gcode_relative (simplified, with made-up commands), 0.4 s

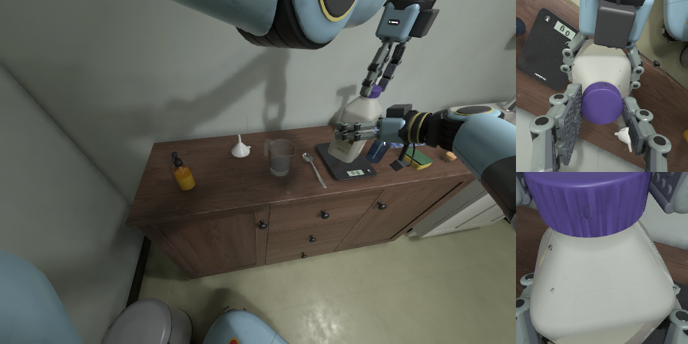R 646 95 1045, 31 86 -41, 94 -34 2, 80. L 637 79 1152, 0 0 -100, -98 22 0, 40. Camera 137 46 1323, 56 40 -73, 58 -82 0

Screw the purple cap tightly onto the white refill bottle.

T1 G91 G1 X-0.2 Y-0.1 Z0.4 A0.0 B0.0 C0.0 S100.3
T2 G91 G1 X0.9 Y-0.2 Z0.0 A0.1 B0.1 C0.9 S31.3
